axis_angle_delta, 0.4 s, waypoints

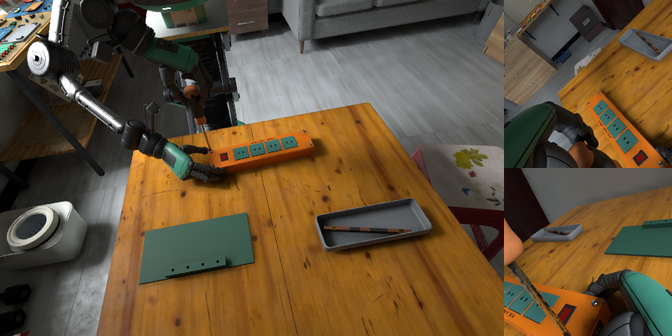R 475 31 705, -24 80 -55, 96 27 -1, 68, tips 15 7 124, 24 92 125, 6 90 125, -10 43 56, -22 42 51. L 457 26 902, -4 3 -100, -9 -100 -2, 24, tips 16 -27 124, 23 -65 125, 6 -67 126, -10 -43 56, -21 -38 54. Base. Camera 969 127 1237, -64 1 -77, 13 99 -10

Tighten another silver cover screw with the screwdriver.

right position: 0.0 0.0 0.0; rotation: -0.15 -0.01 0.99 0.3; gripper: 5.4; thumb: 0.2 2.9 -0.3; index: -0.1 -1.6 0.0; middle: 0.0 -1.5 -0.2; ring: 0.0 -0.1 0.0; little: 0.1 -0.1 0.1
left position: 0.0 0.0 0.2; rotation: 0.01 0.01 1.00 13.9; gripper: 0.9; thumb: 0.1 -2.7 -0.9; index: -0.2 1.2 -0.4; middle: 0.0 1.5 -0.6; ring: 0.1 0.1 0.0; little: 0.1 0.0 0.0
base: 0.0 0.0 0.0
